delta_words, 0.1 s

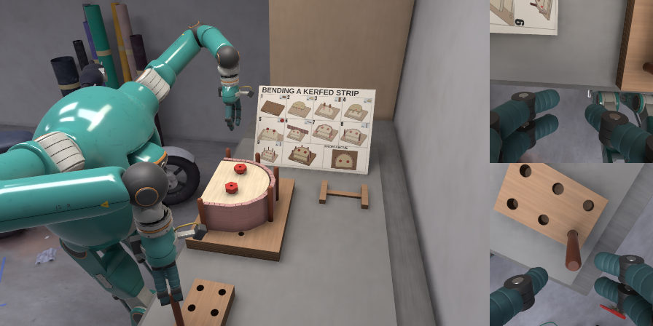R -173 543 441, 0 100 0, 28 0 -96, 38, tips 0 -28 146, 12 27 146, -12 27 146. L -72 539 1122, 0 100 0, -24 0 -97, 21, tips 0 20 146, 12 -18 147, -12 -18 147. Base. Camera 739, -3 53 85, 100 6 0

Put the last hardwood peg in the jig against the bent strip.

R left 1 down 9 tipaway 0 close 7t500505500i500495500m500496500 L right 0t500500500i500500500m500500500 B500500500
